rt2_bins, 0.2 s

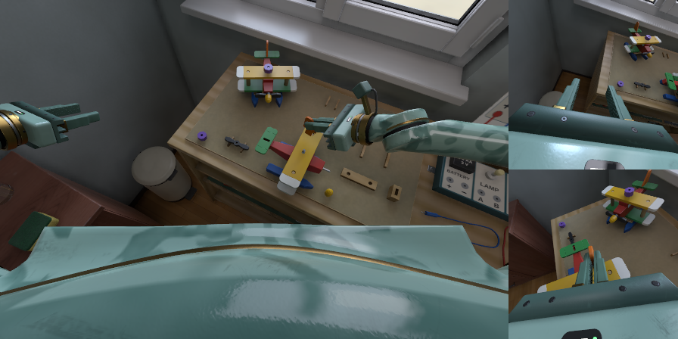R 434 -152 978, 52 64 -57, 78 -63 0, 5. L 420 396 1041, 75 -34 -57, -41 -91 1, 50. Base. Camera 104 0 1419, 41 0 -91, 0 -100 0

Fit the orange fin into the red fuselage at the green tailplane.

0 131 157 120 128 128 151 255 128 128 128 128 128 128 140 128 128 128
